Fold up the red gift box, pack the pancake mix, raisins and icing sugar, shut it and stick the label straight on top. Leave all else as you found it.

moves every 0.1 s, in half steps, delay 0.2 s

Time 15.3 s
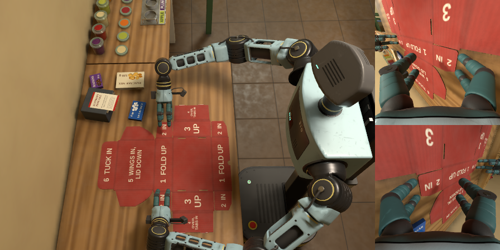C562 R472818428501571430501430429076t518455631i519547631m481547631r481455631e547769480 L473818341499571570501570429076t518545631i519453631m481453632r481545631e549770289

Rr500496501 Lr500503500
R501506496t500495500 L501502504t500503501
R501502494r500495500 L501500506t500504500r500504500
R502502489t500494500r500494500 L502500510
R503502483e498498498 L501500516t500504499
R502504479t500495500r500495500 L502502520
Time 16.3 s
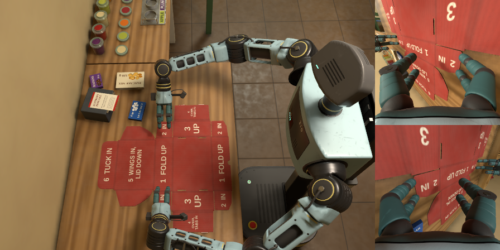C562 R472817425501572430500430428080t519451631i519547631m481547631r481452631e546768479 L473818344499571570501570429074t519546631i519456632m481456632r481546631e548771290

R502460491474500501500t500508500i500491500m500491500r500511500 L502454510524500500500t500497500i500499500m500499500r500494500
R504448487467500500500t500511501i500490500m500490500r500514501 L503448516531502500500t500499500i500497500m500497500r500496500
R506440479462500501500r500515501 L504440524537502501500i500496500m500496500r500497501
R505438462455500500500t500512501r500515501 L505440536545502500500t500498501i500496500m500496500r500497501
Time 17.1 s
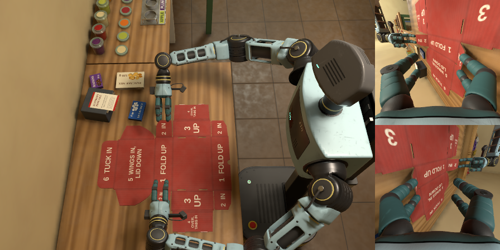C562 R472802421500550413501413450060t518460631i519537631m481537631r481460631e548769480 L473802348498550587500587450074t518546631i519457632m481457632r481547631e549771289

R502514424475500499500t500490501i500504500m500504500r500493501 L504520585524500500500t500507500
R503528428480500500500t500488500i500507500m500507500r500490500 L503532583520500500500i500499500m500499500
R503540430484500499500i500507500m500507500r500489500e492522455 L503546573516500499500
R502546435486500501500t500498500i500503500m500503500r500494500 L502550563516500499500t500505500i500502500m500502500r500506500
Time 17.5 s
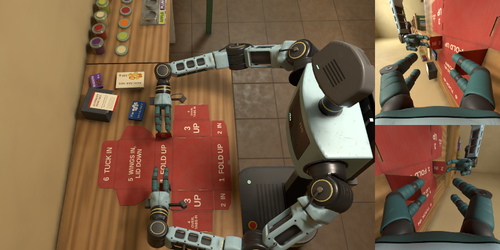C562 R472802408501533406500406467061t518461631i519538631m481538631r481465631e547775473 L473802362499534594500594466067t518538631i519455632m481455632r481537632e548777297

R504554446490500500500t500494500i500507500m500507500r500491500 L504554552512500500500t500503500i500498499m500498499r500507499
R507550460492500501500t500494501r500493500 L505550540508500500500t500503500r500504499
R504534477t500493500r500495500 L504534524
R502516489498502500500 Li500499500m500499500r500501500
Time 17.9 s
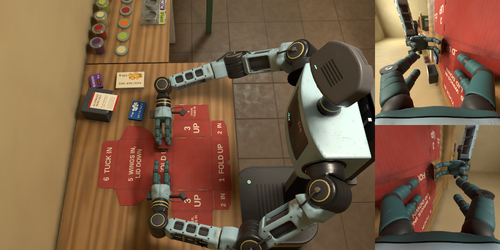C562 R472810398501527404500404473074t518454631i519545631m481545631r481455631e545778465 L473810371499527596500596473076t518546631i519454631m481454631r481546631e547780305

Lt501501500
hold
Rt501497500
R502494502 L504492497t500501500
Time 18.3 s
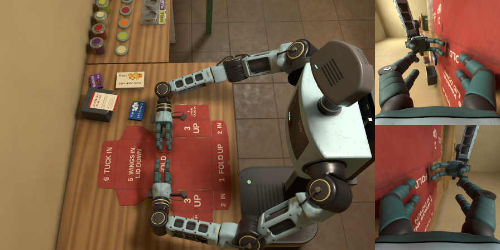C562 R472812397501526403500403474078t518453631i519547631m481547631r481453631e545779464 L473813372499526596500597474078t519547631i519453631m481453631r481547631e547781306

R503456514 L504454489e501490475
R506414531t500498500 L505414475e505482452
R512388555508500500500 L513390451492500500500
R524392575516498501500t500501500 L524394430484500501500
R538422595526498499500t500502500 L538424409474500501500t500499500
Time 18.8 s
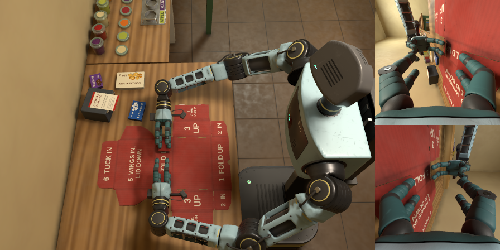C562 R472805400500526404500404474080t519450631i519547631m481547631r481453631e547777470 L473805370499527596500596473078t519548631i519453631m481453631r481547631e548779300

R549456609533498500500e540456592 L547458394467500500500
R558486615536500499500 L556488384463500499500
R565504618539500501500 L563506382461502499500
R572520615540500499500 L570520385459502499500
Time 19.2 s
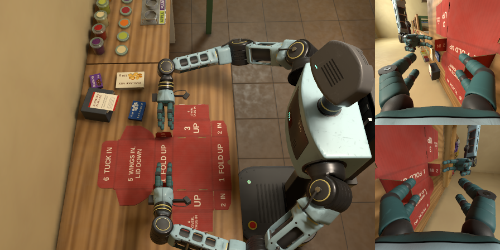C562 R477793415500540408500408460079t519452631i519547631m481547631r481453631e553771486 L478793355498540592500592460078t519547631i519453631m481453631r481547631e555773285

R580532611542498498500 L579534390459502499500e567456422
R583544607542498498500 L582544393459502499500
R584556600538498499500 L583556399461502499500
R571578584528498499500 L570578418473502499500
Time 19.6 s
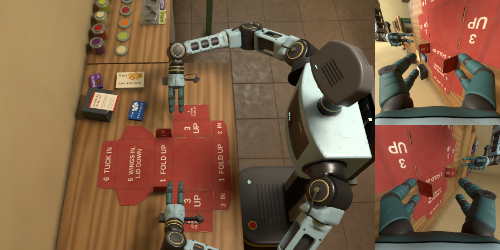C562 R488797433500559419500419441078t519452631i519547631m481547631r481453631e564764498 L489797337499559580500580441078t519547631i519453631m481453631r481547631e566767272

R555598563 L553598437
R534598538 L532598464
R515580517e507514497 L515580481
R507550505 L505550495498500498500
